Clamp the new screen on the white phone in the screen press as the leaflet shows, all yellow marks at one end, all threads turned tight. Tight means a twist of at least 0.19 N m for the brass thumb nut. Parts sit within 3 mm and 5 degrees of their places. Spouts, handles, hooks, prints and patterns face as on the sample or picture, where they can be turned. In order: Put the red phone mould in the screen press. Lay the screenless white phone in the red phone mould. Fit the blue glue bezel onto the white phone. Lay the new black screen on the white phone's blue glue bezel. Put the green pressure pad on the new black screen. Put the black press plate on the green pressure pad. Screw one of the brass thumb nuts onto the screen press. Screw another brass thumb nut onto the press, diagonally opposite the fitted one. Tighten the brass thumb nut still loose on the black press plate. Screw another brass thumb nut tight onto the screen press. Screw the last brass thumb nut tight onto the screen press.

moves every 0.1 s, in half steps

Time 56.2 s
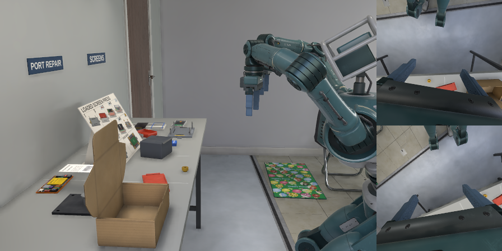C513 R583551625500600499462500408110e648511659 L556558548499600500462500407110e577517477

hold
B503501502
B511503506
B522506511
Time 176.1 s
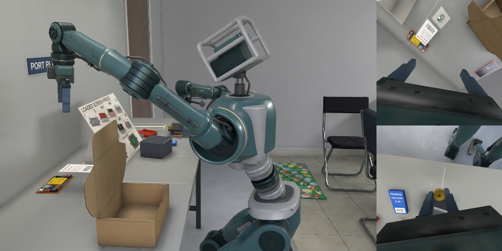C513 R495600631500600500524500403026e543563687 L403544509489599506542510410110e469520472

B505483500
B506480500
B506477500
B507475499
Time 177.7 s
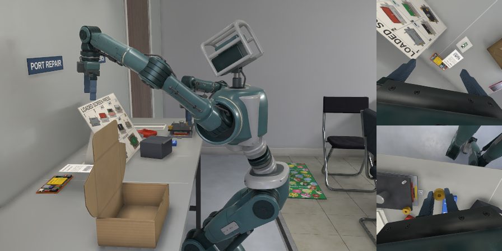C513 R501600687500600500524500403026e549563742 L409544566489599506542510410110e474520528

B511460500
B511459500
B511460500
B511461500
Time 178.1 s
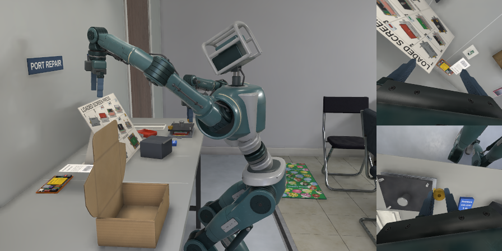C513 R503600705500600500524500403026e551563759 L411544583489599506542510410110e476520545

B511462500
B510464499
B510465499
B509466500
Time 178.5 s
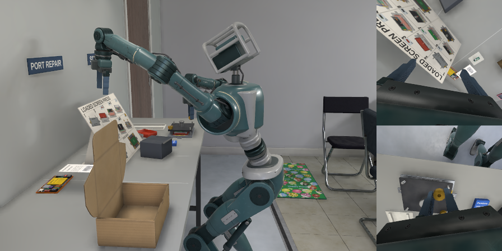C513 R504600721500600500523500403026e552563776 L412544600489599506542510410110e477520562

B509467500
B508469500
B508473499
B507475500
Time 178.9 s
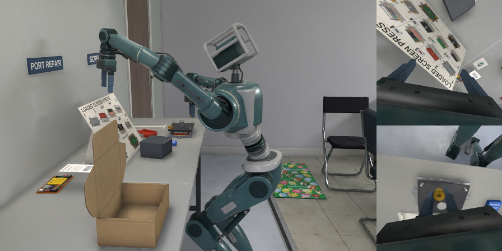C513 R506600734500600500523500403026e554563789 L414544613489599506542510410110e478520575

B507477500
B506479500
B505482499
B504485500
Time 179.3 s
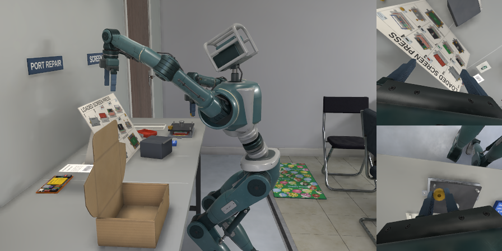C513 R507600743500600500523500403026e555563798 L414544622489599506542510410110e479520585

B503488500
B502491500
B502494500
hold
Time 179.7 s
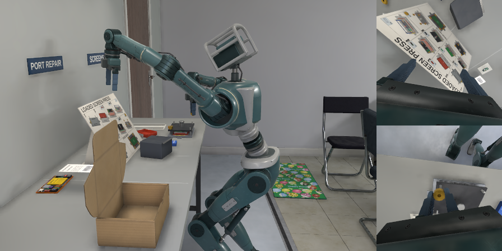C513 R508600748500600500523500403026e555563803 L415544627489599506542510410110e480520589

hold
hold
hold
hold
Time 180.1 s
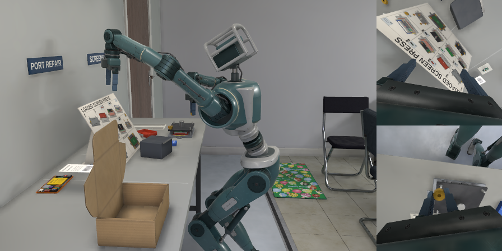C513 R507600748500600500523500403026e555563803 L415544627489599506542510410110e480520589

R497494497
R497488494500498500500
R496490493500488500500
R494496494500476500500
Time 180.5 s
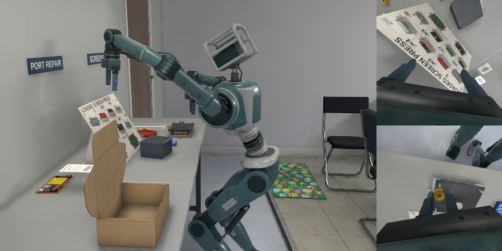C513 R507598747500600500529500404026e554562802 L415544627489599506542510410110e480520589

R496502496500462500500
R496504496500452500500
R497504497500454500500
R499504499500464500500
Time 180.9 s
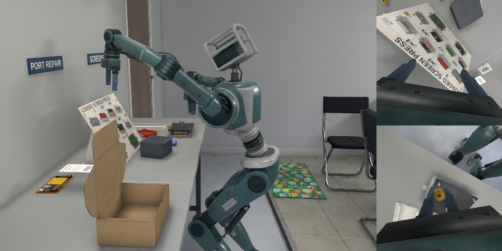C513 R506599746500600500557500418026e552563802 L415544627489599506542510410110e480520589

R500508500500478500500
R500508500500488500500
R500506500
hold
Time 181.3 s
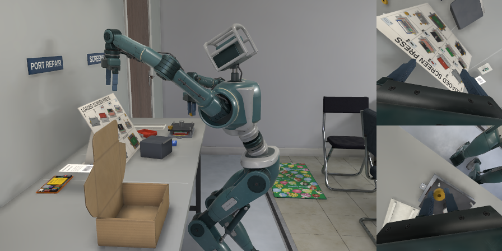C513 R506601746500600500564500423026e552564802 L415544627489599506542510410110e480520589

hold
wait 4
R501502501
R503506503501500501500
R504508501
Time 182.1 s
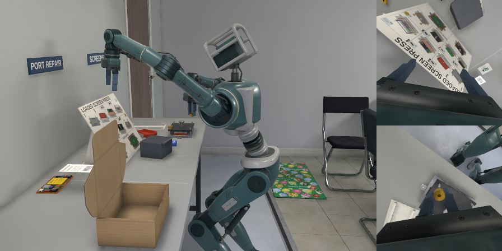C513 R506601747500600500564500423026e553565802 L415544627489599506542510410110e480520589

R503510500
R501510501
R500512500
R500512500
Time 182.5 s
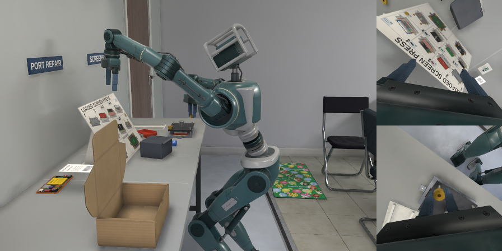C513 R506604747500600500564500423026e553566802 L415544627489599506542510410110e480520589

R500510500
R500510500
R500512500
R500512500
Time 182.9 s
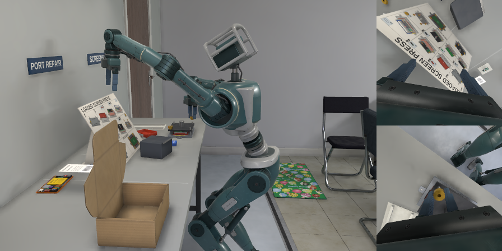C513 R506606747500600500564500423026e554567803 L415544627489599506542510410110e480520589

R500510500
R500510500
R500512500
R500512500
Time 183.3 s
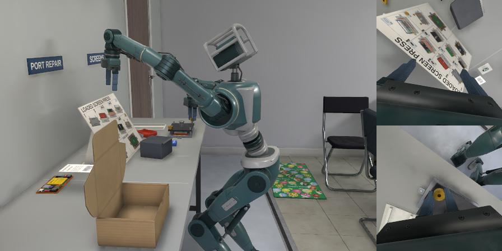C513 R506609747500600500564500423026e554568803 L415544627489599506542510410110e480520589

R500512500
R500510500e501498501
R500510500e503496500
R500510500
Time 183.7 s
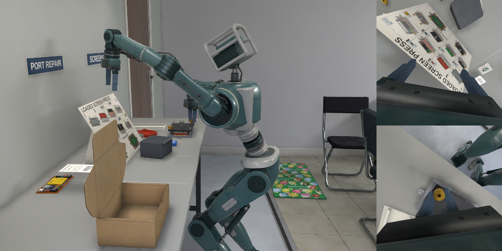C513 R506611747500600500564501423026e555568803 L415544627489599506542510410110e480520589

R500512500
R500512500
R500512500
R500500500
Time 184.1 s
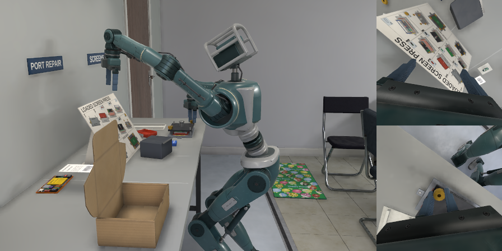C513 R506612747500600500564500423026e555568803 L415544627489599506542510410110e480520589

hold
hold
hold
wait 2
R500500500500546500500
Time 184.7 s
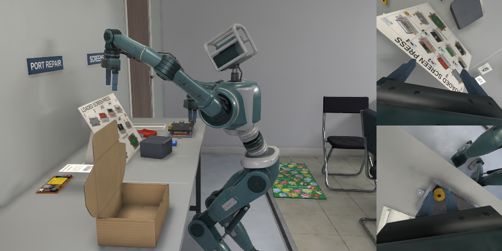C513 R506612747500600500564500423026e555568803 L415544627489599506542510410110e480520589

R500500500500594500500
R500500500499614501500
R500500500499614501500e501494501
R500500500497614500500
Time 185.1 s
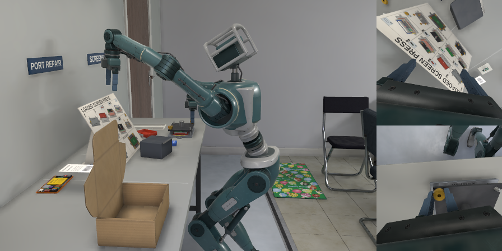C513 R506612747500600501495501400026e554568803 L415544627489599506542510410110e480520589

R500500500496614501500
R500500500497616503500
R500500500497616503500e504494501
R500500500497614503500
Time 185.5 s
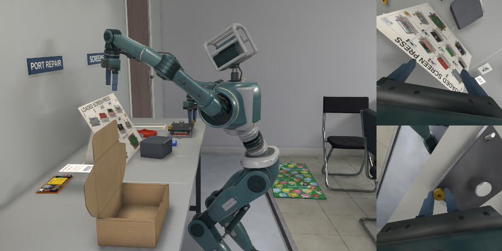C513 R506612747501600501422501437026e554567803 L415544627489599506542510410110e480520589

R500500500497614503500
R500500500497616503500
R500500500499616504500e507492501 Le501500501
R500500500500614503500
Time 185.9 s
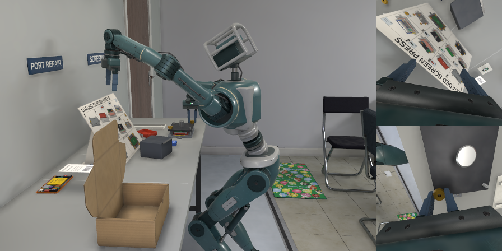C513 R506612747501600500401501516026e555567803 L415544627489599506542510410110e480520589

R500500500500612503500
R500500500500612503500
R501500501500614503500e503496500
R501500501500614503500 Le499504501
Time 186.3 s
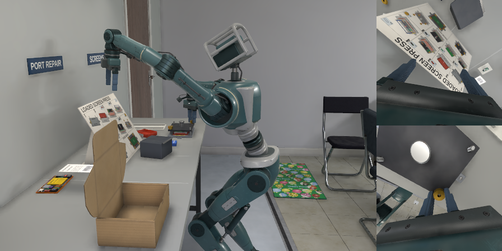C513 R506612747500600500437500577026e555566803 L415544627489599506542510410110e480520589

R501500501499614501500e504490499
R500500500499616501500 Le500504503
R501500499499616501500
R501500499499614501500
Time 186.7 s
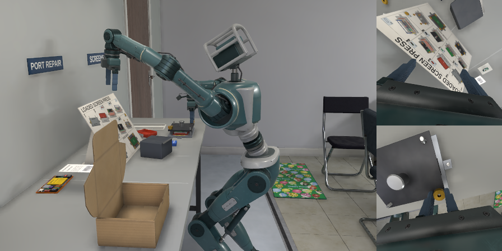C513 R506612747500600501525499597026e555564803 L415544627489599506542510410110e480520589

R501500499497614500500
R501500499496614501500
R501500499497616503500
R501500499497616503500
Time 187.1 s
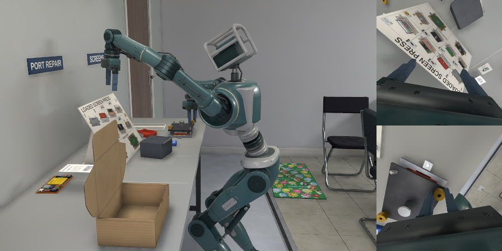C513 R506612747500600501588499547026e555564803 L415544627489599506542510410110e480520589

R501500499497610503500
R501500499497578503500
R501500499499540501510
R501500499500516500507
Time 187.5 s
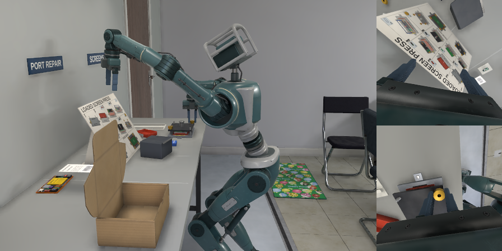C513 R506612747500600500600500491026e555564803 L415544627489599506542510410110e480520589

hold
hold
hold
hold
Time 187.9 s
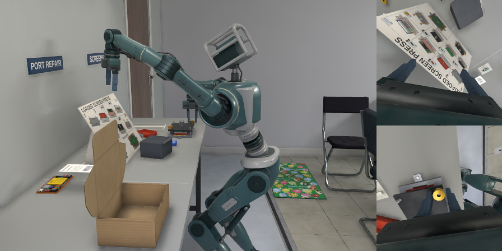C513 R507612747500600500599500489033e555564803 L415544627489599506542510410110e480520589

R500500500501490501500
R500500500501452501500e504494501
R500500500500412500500
R499500501501390499500
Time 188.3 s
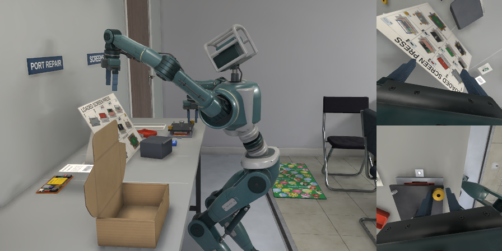C513 R507612746500600501598500522033e556563803 L415544627489599506542510410110e480521589

R499500501501386499500
R500500500501386499500
R500500500500386500500e503498500
R500500500500386500500
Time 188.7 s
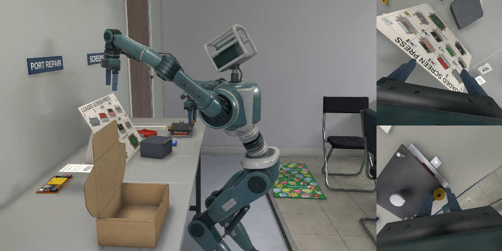C513 R506612747500600501558499582033e555565803 L415544627489599506542510410110e480521590

R500500500501386501500
R500500500503386500500
R500500500501386499500
R500500500501386499500e501498501
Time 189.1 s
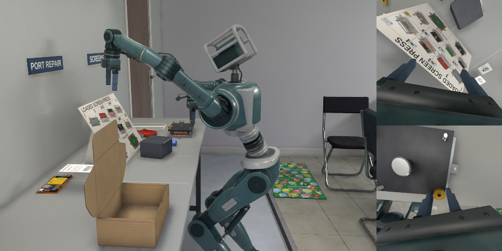C513 R506612747500600501469499595033e555566803 L415544627489599506542510410110e480521590

R500500500501384499500
R500500500500386500500
R500500500501384499500
R500500500501386499500
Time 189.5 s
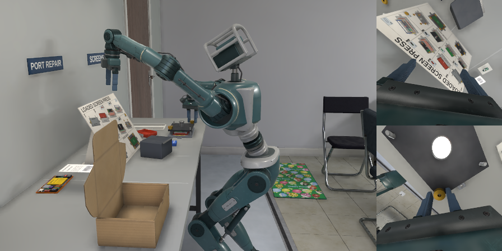C513 R506612747500600500409500540033e555566803 L415544627489599506542510410110e480521589

R500500500501386499500
R500500500500384500500e503498500
R500500500500384500500
R500500500503384500500
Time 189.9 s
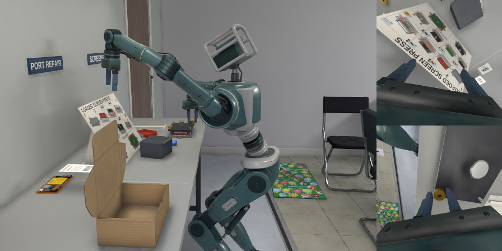C513 R506612747500600500409500460033e555567803 L415544627489599506542510410110e480521589

R500500500503384500500
R500500500501386499500
R500500500501386499500e500500500
R500500500501386499500
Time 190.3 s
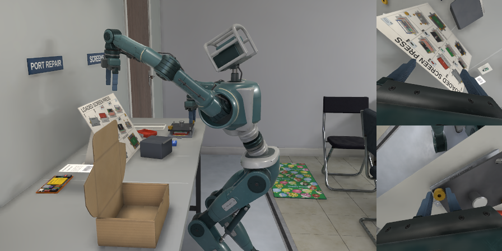C513 R506612747500600501469500405033e555568803 L415544627489599506542510410110e480520589

R500500500501384499500
R500500500500384500500
R500500500500392500500
R500500500503426500500e499496501
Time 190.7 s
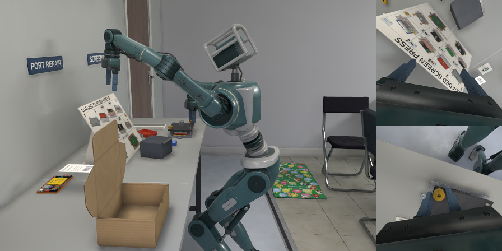C513 R507612747500600500548500412033e555569803 L415544627489599506542510410110e480520589

R500500500503460500500
R500500500500486500500
R500500500
hold
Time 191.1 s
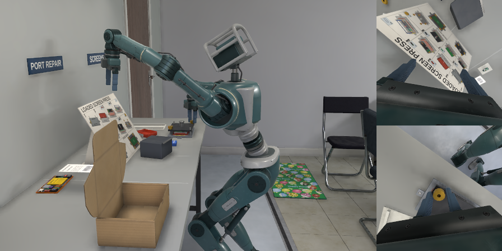C513 R506612747500600500563500422033e555568803 L415544627489599506542510410110e480520589

R500500500500500500487
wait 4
R500500500500500500492
hold
hold
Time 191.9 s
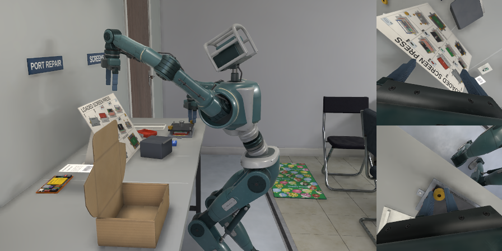C513 R506612747500600500563501422026e555568803 L415544627489599506542510410110e480520589

R500500500500546500500
R500500500499592501500
R500500500497612500500
R500500500497614500500
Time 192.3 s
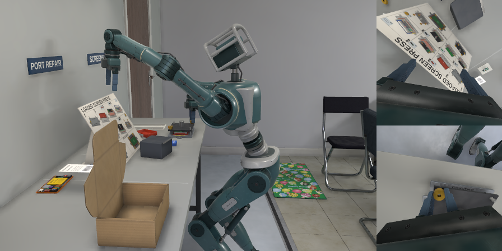C513 R506612747500600501516501401026e554568803 L415544627489599506542510410110e480520589

R500500500497616500500e501494501
R500500500497616503500
R500500500497616503500
R500500500497616503500
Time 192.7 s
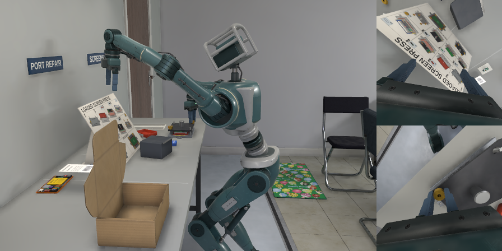C513 R506612747500600501437501423026e554568803 L415544627489599506542510410110e480520589

R500500500497614503500e506494500
R500500500497614503500
R500500500497616503500
R500500500497616503500
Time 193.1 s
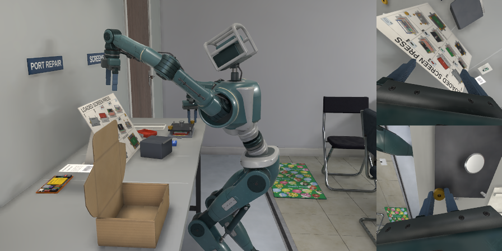C513 R506612747501600500400501495025e554567803 L415544627489599506542510410110e480520589

R500500500500614503500e504494501
R500500500500616503500
R500500500500614503500
R500500500500614503500
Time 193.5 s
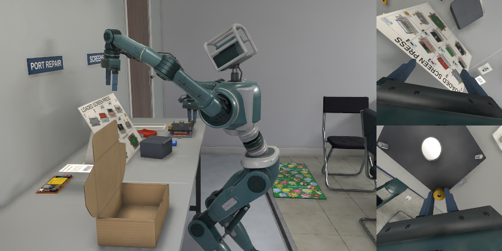C513 R506612747501600500429500571025e555566803 L415544627489599506542510410110e480520589

R500500500500614503500e506492503
R500500500500616503500
R500500500499616501500
R501500499499616501500
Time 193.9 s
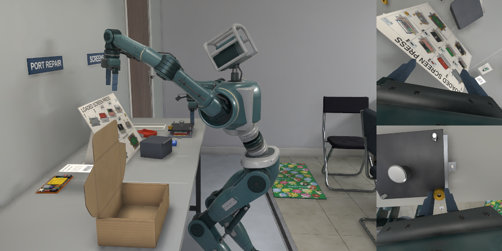C513 R506612747500600501495500600025e555565803 L415544627489599506542510410110e480520589

R501500499499614501500e504492501
R501500499499614501500
R501500499497614503500
R501500499499614504500
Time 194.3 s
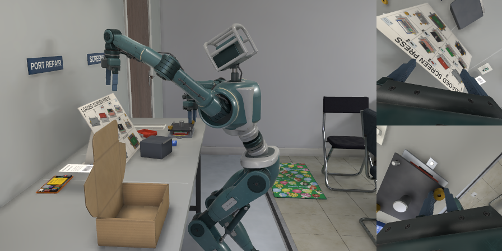C513 R506612747501600501578499563025e555564803 L415544627489599506542510410110e480520589

R501500499499614504500
R501500499499608504500e509494503
R501500499499574504500
R501500499500538503510
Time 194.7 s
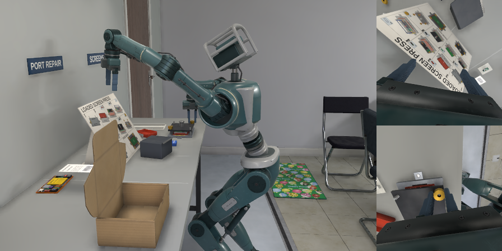C513 R506612747501600501600499496025e555563803 L415544627489599506542510410110e480520589

R501500499500514503508
R500500500
hold
R499500501499492501500
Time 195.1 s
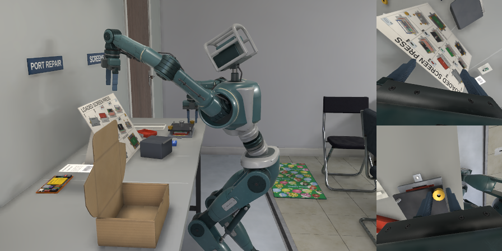C513 R507612747500600501599500489033e555563803 L415544627489599506542510410110e480520589

R500500500500452500500
R500500500501410499500
R500500500501390499500
R500500500500388500500e501498499
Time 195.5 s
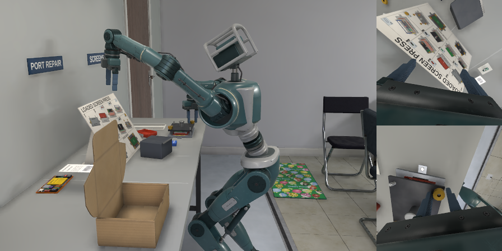C513 R506612747500600500591500542033e555565803 L415544627489599506542510410110e480520589

R500500500501386501500
R500500500503386500500
R500500500501386499500
R500500500501384499500
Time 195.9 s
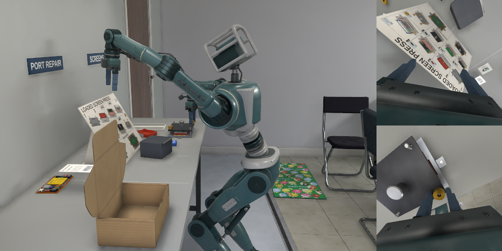C513 R506612747500600501531499595033e555565803 L415544627489599506542510410110e480521590

R500500500500384500500e499502499
R500500500500386500500
R500500500500386500500
R500502500503384500500
